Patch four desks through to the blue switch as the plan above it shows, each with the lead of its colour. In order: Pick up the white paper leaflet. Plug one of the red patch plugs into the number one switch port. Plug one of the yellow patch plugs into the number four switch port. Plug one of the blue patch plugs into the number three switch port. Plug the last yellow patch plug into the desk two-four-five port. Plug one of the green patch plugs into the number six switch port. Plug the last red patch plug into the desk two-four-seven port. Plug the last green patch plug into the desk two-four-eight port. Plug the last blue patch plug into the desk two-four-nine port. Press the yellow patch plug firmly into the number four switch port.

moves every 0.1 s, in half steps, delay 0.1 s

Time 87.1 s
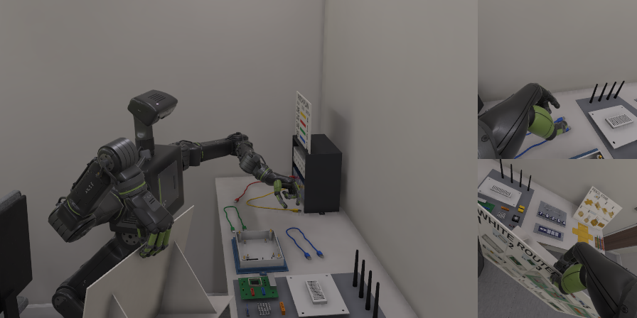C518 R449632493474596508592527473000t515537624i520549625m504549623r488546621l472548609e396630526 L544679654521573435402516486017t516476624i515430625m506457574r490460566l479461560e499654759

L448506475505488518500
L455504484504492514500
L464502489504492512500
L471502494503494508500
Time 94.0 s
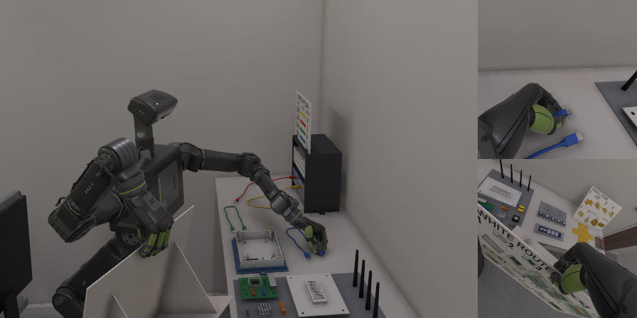C518 R449632493474596508592527473000t515537624i520549625m504549623r488546621l472548609e396630526 L571723647516579441404500474000t517463624i517441625m506456566r491459558l479460553e508670739

L498486502t502475489i504526488m500499498r499499499e503484504
L500478502t501483494i502518493m500499498r499499499l500499499e504482501
L500476502t501488496i502513496r500499499
L498480502r500499499
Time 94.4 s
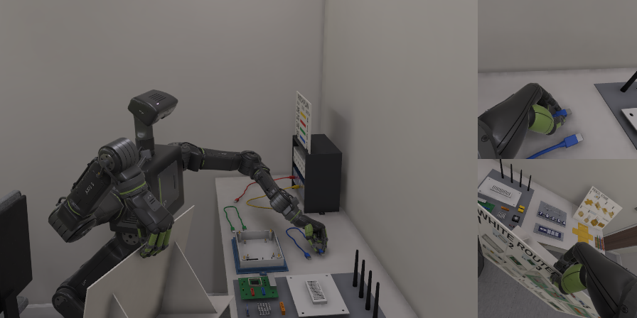C518 R449632493474596508592527473000t515537624i520549625m504549623r488546621l472548609e396630526 L571720648516579441404500473000t516463624i516441625m506455563r490458557l478459551e509668739

L498486502r500499499
Li501514495
hold
hold
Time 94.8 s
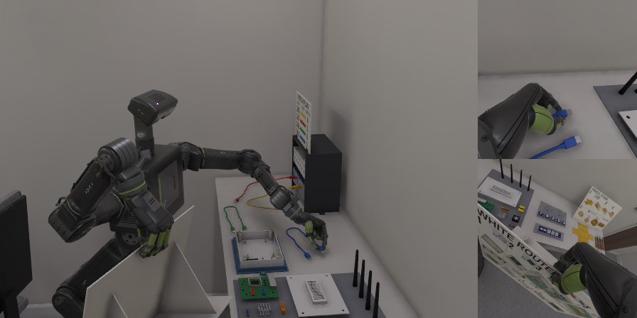C518 R449632493474596508592527473000t515537624i520549625m504549623r488546621l472548609e396630526 L571718648516579441404500473001t516464624i516440625m507455562r490457556l478458551e509667739

hold
L498498510498498500500
L495496521500494500500
L491486534500488500500
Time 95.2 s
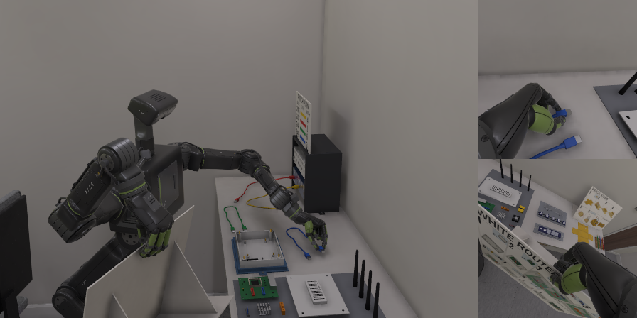C518 R449632493474596508592527473000t515537624i520549625m504549623r488546621l472548609e396630526 L571718649517579441404500472001t516464624i516440625m507455562r490457556l478458551e508667741

L488470542500482500500
L486446543500478500500
L485422537500474500500t502486495i503515494e498464516
L482406531500470502500t501482494i503518493
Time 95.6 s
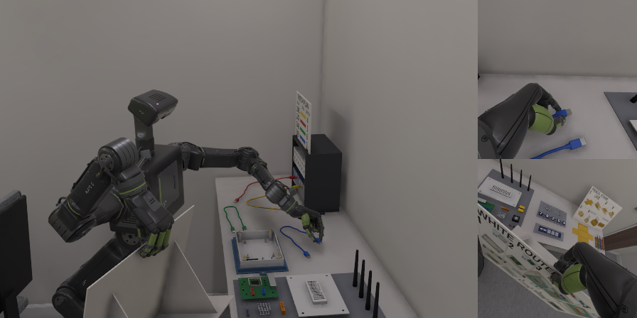C518 R449632494474596508592527473000t515537624i520549625m504549623r488546621l472548609e396630526 L569709657525579444409500459001t516464624i516440625m507455562r490457556l478458551e506662746

L480398529502470502500t502479492i504521491
L480396529502470502500t502476490i504523490
L480396531500470502500t503474489i505526488e509452491
L477410538500470502500t503471487i504529486
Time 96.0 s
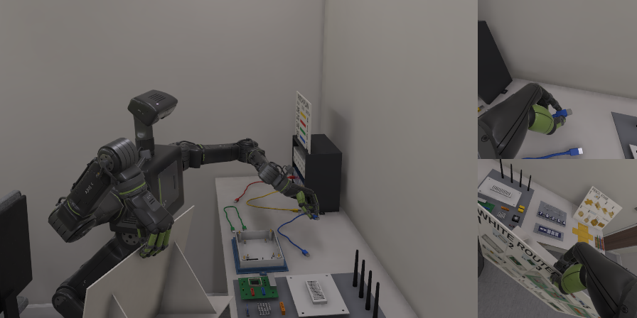C518 R449632493474596508592527473000t515537624i520549625m504549623r488546621l472548609e396630526 L566688664537579451421499439001t516464624i518441625m506455562r490457556l478458551e507653746

L471424551500470500500
L464450570500468500500
L458474585500468502500
L456488596500470502500
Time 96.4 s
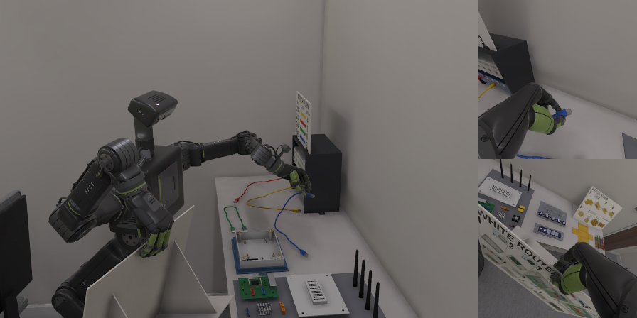C518 R449632493474596508592527473000t515537624i520549625m504549623r488546621l472548609e396630526 L560674674546579459435499424000t516464624i516441625m507455562r490457556l478458551e506649749

L454492598500470502500e463494550
L452494600502468502500e459490551
L454496598502468502500
L456500600500470502500
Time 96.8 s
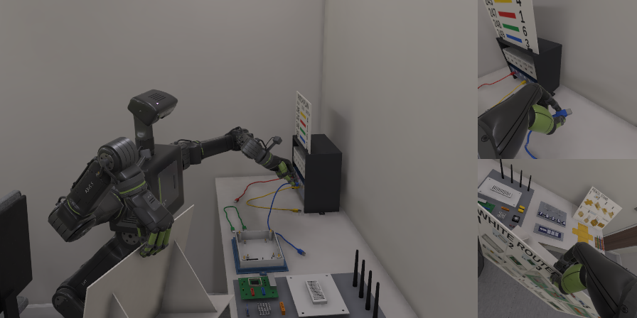C518 R449632494474596508592527473000t515537624i520549625m504549623r488546621l472548609e396630526 L550672698554579473457499410000t516464624i516441625m507455562r490457556l478458551e495648762

L461500601500470502500
L471510601500470502500
L481522602500472502500
L491530600500474502500t503478491i504522491r500499500
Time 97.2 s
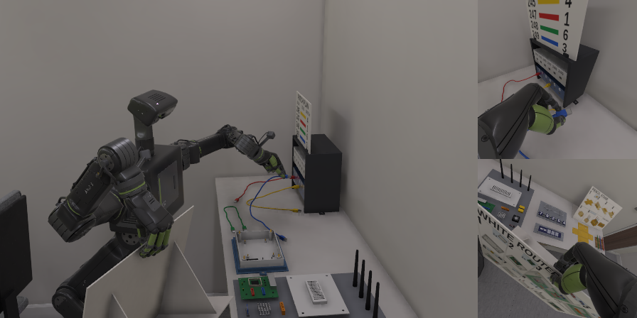C518 R449632494474596508592527473000t515537624i520549625m504549623r488546621l472548609e396630526 L543674720559580485478498403000t516464624i516441625m507455562r490457556l478458551e482649774

L495532602500474502500t502486495i502514495m500499500
L497534602500474500500t502487495i502513495
L497534602500474500500t502487496
L499536601500476500500
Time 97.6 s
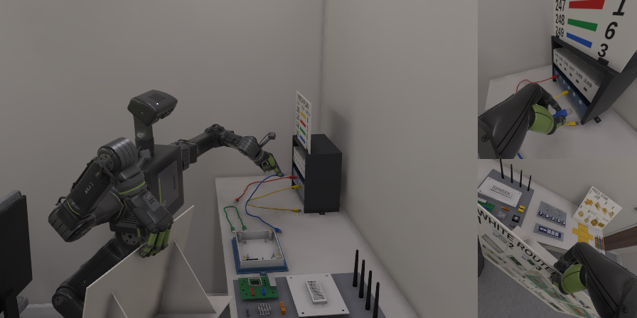C518 R449632494474596508592527473000t515537624i520549625m504549623r488546621l472548609e396630526 L542681743560580497497498400002t517464624i516441625m507455562r490457556l478458551e468650781

L502540597498478500500t501484494i503516494
L511550589498484500500t501485495i503515495
L520560578500490500500t501482493i503517493
L526568569t501479492i503521492
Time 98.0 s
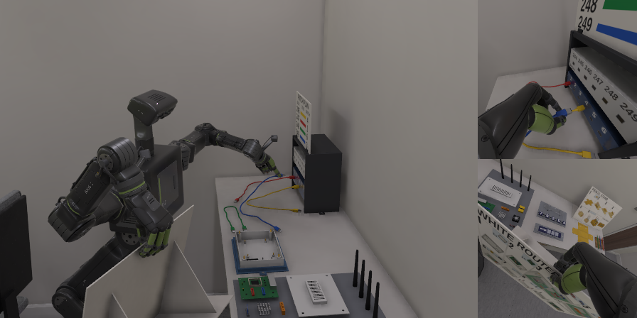C518 R449632494474596508592527473000t515537624i520549625m504549623r488546621l472548609e396630526 L543691763560580505511498401002t517464624i517441625m507454562r490457556l478458551e459649784

L534570562500498500500t502476490i504524489
L537556547t502474488i505526488
L539538531t503471487i506528486
L533518515
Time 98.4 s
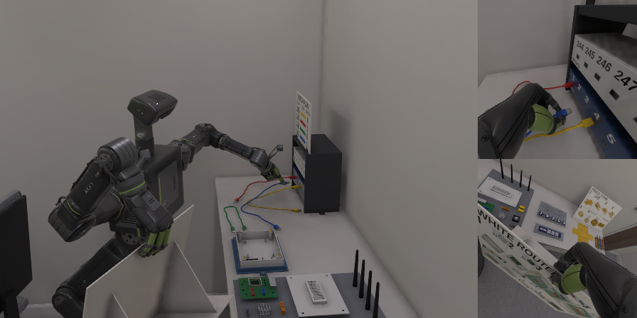C518 R449632494474596508592527473000t515537624i520549625m504549623r488546621l472548609e396630526 L550704775559580506513498401001t517464624i516441625m507454562r490457556l478458551e460650784

L523506505t502472487
Rt497522490m500497498r501495497 L512500500t502474489i505525488
Lt500482493i503518493
Lt500488496i502513496
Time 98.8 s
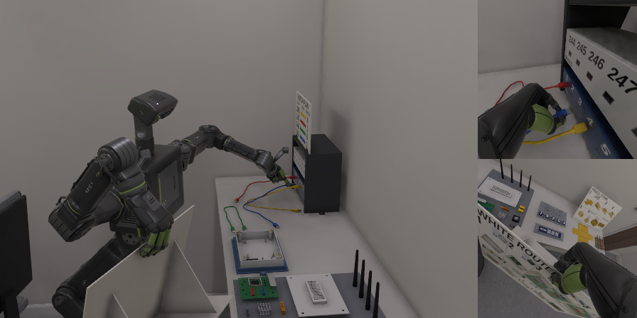C518 R449632494474596508592527473000t515536624i520549625m504549623r488546621l472548609e396630526 L555707777559580506512498401001t517464624i516441625m507454562r490457556l478458551e464651782

Li502513495
Rm501499499r501496498
hold
hold
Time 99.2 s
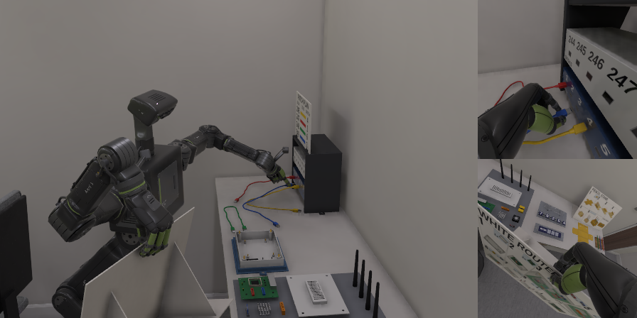C518 R449632494474596508592527473000t515536624i520549625m504548623r488546621l472548609e396630526 L555707777559580506512498401002t517464624i516441625m507454562r490457556l478458551e464651782

Rm500496499
hold
hold
hold
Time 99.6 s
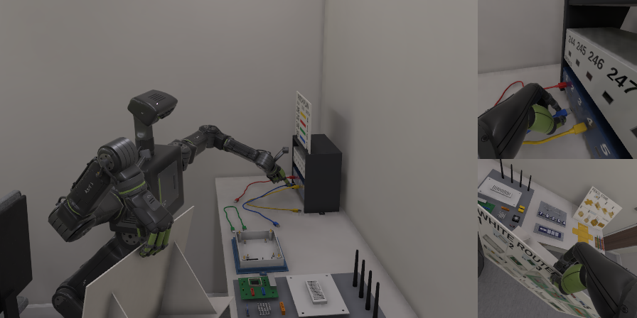C518 R449632494474596508592527473000t515536624i520549625m504548623r488546621l472548609e396630526 L555707776559580506512498401002t517464624i516441625m507454562r490457556l478458551e464651782

Rm500498499 L502498502502504502500
L505498503505506503500
L505496505507510503500
L507496505507512503500
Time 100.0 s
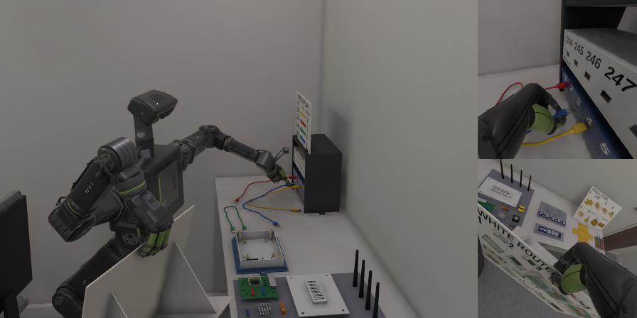C518 R449632494474596508592527473000t515536624i520549625m504548623r488546621l472548609e396630526 L555706777558581506509500400002t517464624i516441625m507454562r490457556l478458551e464651783

L507496505504510501500
L505496503502506502500
hold
hold
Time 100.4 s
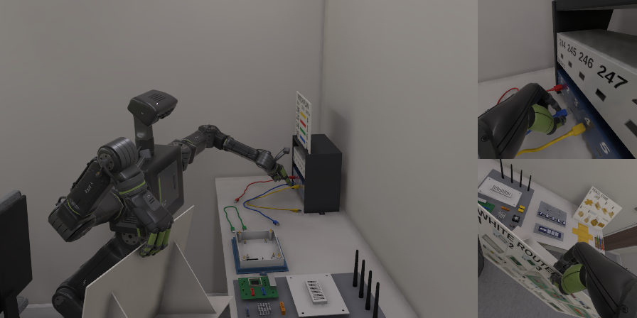C518 R449632494474596508592527473000t515536624i520549625m504548623r488546621l472548609e396630526 L557706778557582505503504400002t517464624i516441625m507454562r490457556l478458551e463651783

hold
hold
hold
Lt499487495
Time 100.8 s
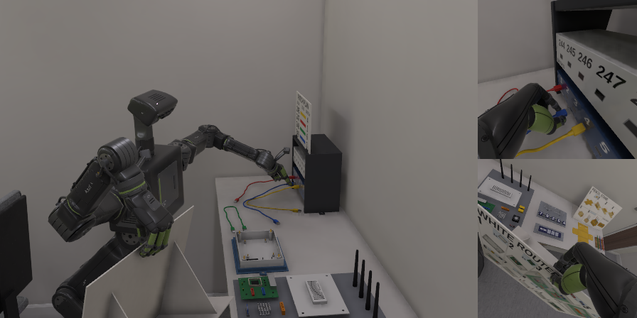C518 R449632494474596508592527473000t515536624i520549625m504548623r488546621l472548609e396630526 L557706777557582505503504400002t517464624i516441625m507454562r490457556l478458551e463651783

hold
hold
hold
L500500500501502496500
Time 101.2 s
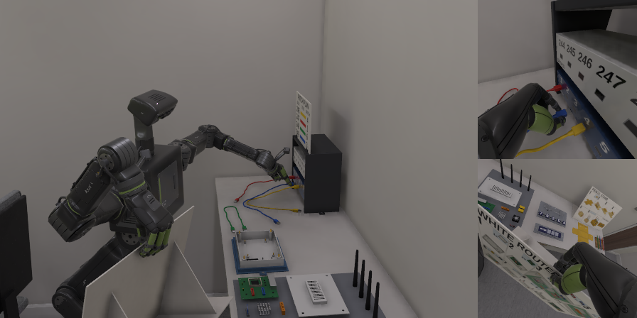C518 R449632494474596508592527473000t515536624i520549625m504548623r488546621l472548609e396630526 L557706777557582505503504400002t516464624i516441625m507454562r490457556l478458551e463651783

L498500500501504492500
L496500501502506488500
L498500500502508484500
L498498502500506488500
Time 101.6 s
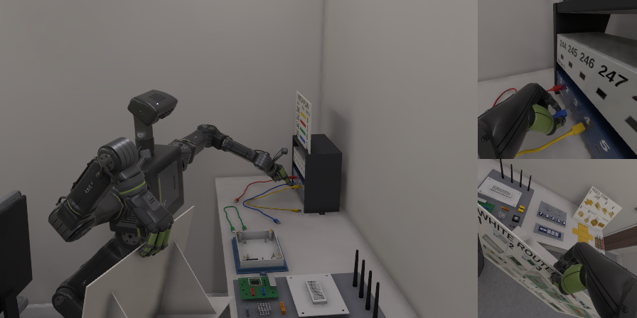C518 R449632494474596508592527473000t515536624i520549625m504548623r488546621l472548609e396630526 L557706777563577503500505400002t516464624i516441625m507454562r490457556l478458551e460650784

L500498502499504492500
hold
hold
hold
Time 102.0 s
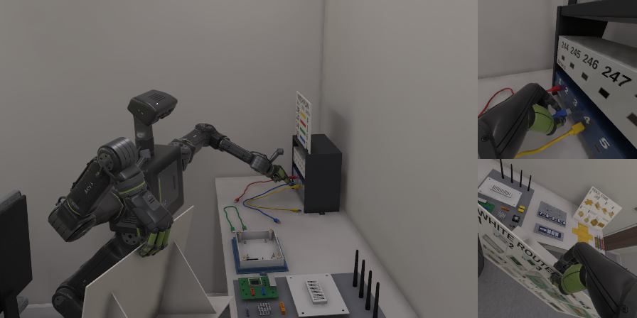C518 R449632494474596508592527473000t515536624i520549625m504548623r488546621l472548609e396630526 L557705777567574501497505400002t516464624i516441625m507454562r490457556l478458551e459649784

Rt498523490r501497499
hold
hold
hold
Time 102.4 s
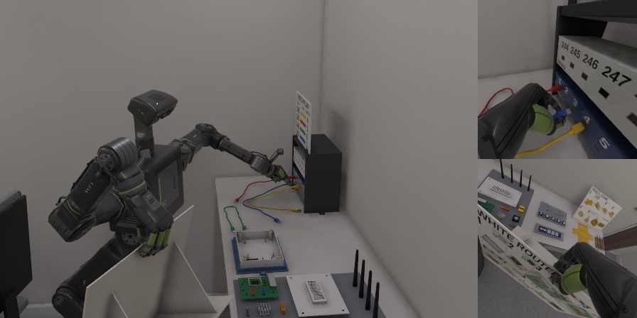C518 R449632494474596508592527473000t515536624i520549625m504548624r488546622l472548609e396630526 L557705777567574501497505400002t516464624i516441625m507454562r490457556l478458551e459649784

L500502502502496500500
L503504504504492497500
L507502503502492498500
L510500502
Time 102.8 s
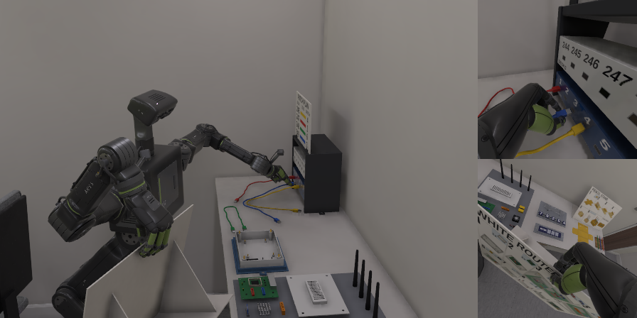C518 R449632494474596508592527473000t515536624i520549625m504548624r488546622l472548609e396630526 L557706778568573504500506400002t516464624i516441625m507454562r490457556l478458551e460650784

L510500502
L506500501
L506500499
L506498499
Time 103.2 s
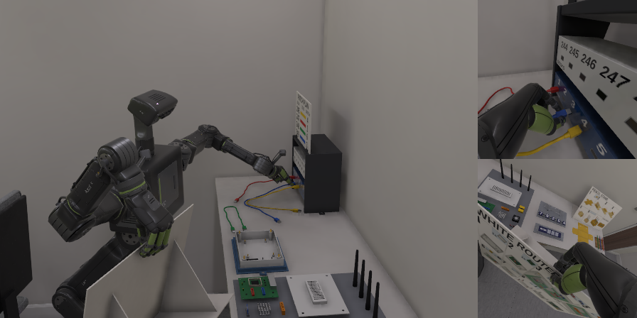C518 R449632494474596508592527473000t515536624i520549625m504548624r488546622l472548609e396630526 L559706778568573506502506400002t516464624i516441625m507454562r490457556l478458551e463651783

L508498499t502487496
L508500499t503484495i503516494
L510500499t503481493i503519492
L512500498t503478492i504522491
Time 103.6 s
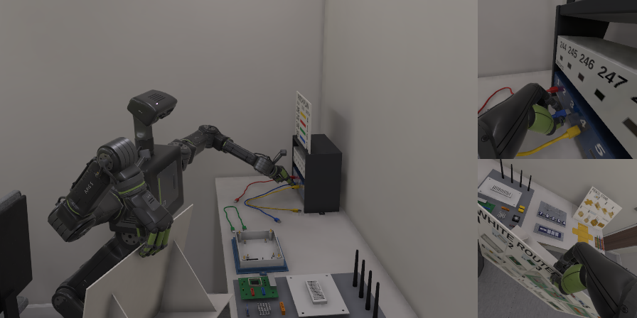C518 R449632494475596508593527473000t515536624i520549625m504548624r488546622l472548609e396630526 L559706778568573506502506400001t515464624i516441625m507454562r490457556l478458551e463651783

L514500498t504476490i505525489
L516500498t505473488i505528487
L502500500t506472487i506529485
hold
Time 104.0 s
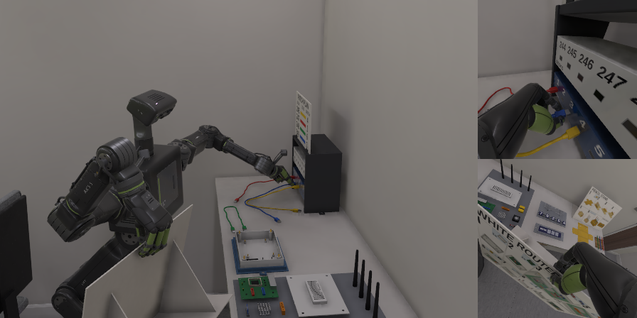C518 R449632494475596508593527473000t515536624i520549625m504548624r488546622l472548609e396630526 L560706778567574506503506400000t514463624i516440625m507454562r490457556l478458551e464651782

Lt505473488
hold
hold
hold
